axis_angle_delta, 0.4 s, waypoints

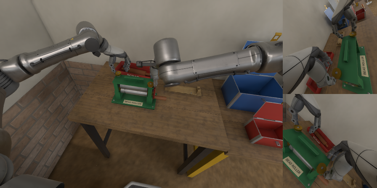R 603 29 162, -1 0 -100, 99 16 -1, 44, tips 14 20 134, 26 80 136, 7 81 135, -11 43 71. L 656 214 159, 0 0 -100, -59 81 0, 44, tips 14 -21 134, 25 -81 136, 6 -81 135, -11 -81 132. Base. Head 9 47. Camera 135 16 570, 66 11 -74, 16 -99 0

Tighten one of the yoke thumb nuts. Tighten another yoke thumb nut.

right position: -0.8 2.0 0.1; rotation: 0.68 0.52 0.52 0.1; gripper: 3.8; thumb: 0.1 0.2 -0.1; index: 0.0 0.0 0.0; middle: 0.0 0.0 0.0; ring: 0.0 0.0 0.0
left position: -0.1 -0.4 0.1; rotation: -0.38 0.12 0.92 0.3; gripper: 3.0; thumb: 0.2 -0.9 -0.1; index: 0.0 0.0 0.0; middle: 0.0 0.0 0.0
base: 0.0 0.0 0.0
